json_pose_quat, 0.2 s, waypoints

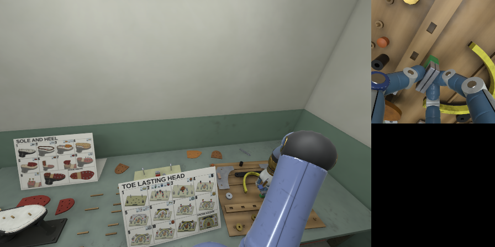R 396 -328 101, 0 0 -100, 100 -3 0, 6, tips 0 -20 146, 4 4 145, -7 4 144. Base. Camera 27 136 808, 82 -14 -56, -16 -99 0
{"arm": {"position": [0.396, -0.328, 0.101], "rotation": [0.002, -0.717, -0.698, -0.001], "gripper": 0.006, "thumb": [0.000, -0.020, 0.146], "index": [0.004, 0.004, 0.145], "middle": [-0.007, 0.004, 0.144]}, "base": [0.000, 0.000, 0.000]}

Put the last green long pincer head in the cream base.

{"arm": {"position": [0.475, -0.265, 0.113], "rotation": [0.002, -0.637, -0.771, 0.001], "gripper": 0.003, "thumb": [0.000, -0.005, 0.138], "index": [-0.012, -0.007, 0.133], "middle": [0.008, -0.004, 0.133]}}
